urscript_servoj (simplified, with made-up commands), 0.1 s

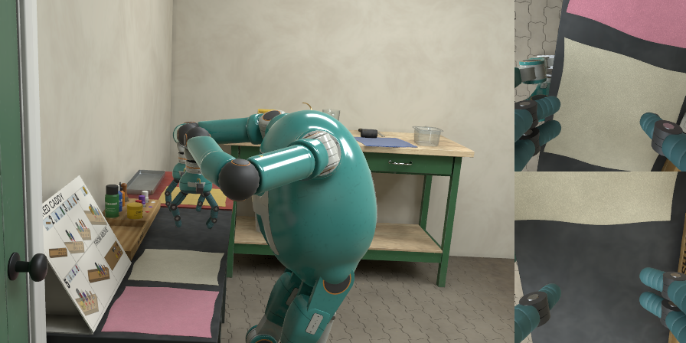R joints 79 49 -59 124 83 -99 98, 357 -101 932, 2 0 -100, 99 -16 2, 68, tips 0 -43 145, 12 42 147, -12 43 146. L joints 78 61 -55 128 -90 98 83, 353 155 961, 1 0 -100, 100 -1 1, 69, tips 0 44 145, 12 -42 146, -12 -42 146. Torso joints 468. Base. Camera 518 1697 1461, -21 -95 -22, -98 20 5
right: servoj([1.3782, 0.8557, -1.0227, 2.1641, 1.4523, -1.7359, 1.7166])
right: rq_move(117)
right: set_thumb([0.000, -0.043, 0.145])
right: set_index([0.012, 0.042, 0.147])
right: set_middle([-0.012, 0.043, 0.146])
left: servoj([1.3672, 1.0721, -0.9532, 2.2422, -1.5693, 1.7060, 1.4404])
left: rq_move(116)
left: set_thumb([0.000, 0.044, 0.145])
left: set_index([0.012, -0.042, 0.146])
left: set_middle([-0.012, -0.042, 0.146])
set_torso([0.468])
set_base([0.000, 0.000, 0.0000])

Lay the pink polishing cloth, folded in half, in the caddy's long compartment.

right: servoj([1.3787, 0.8556, -1.0224, 2.1655, 1.4529, -1.7368, 1.7180])
right: rq_move(116)
right: set_thumb([0.000, -0.044, 0.145])
right: set_index([0.012, 0.043, 0.146])
right: set_middle([-0.012, 0.042, 0.146])
left: servoj([1.3671, 1.0727, -0.9525, 2.2439, -1.5684, 1.7058, 1.4414])
left: rq_move(114)
left: set_thumb([0.000, 0.044, 0.146])
left: set_index([0.012, -0.043, 0.146])
left: set_middle([-0.012, -0.043, 0.146])
set_base([0.019, 0.025, -0.0159])
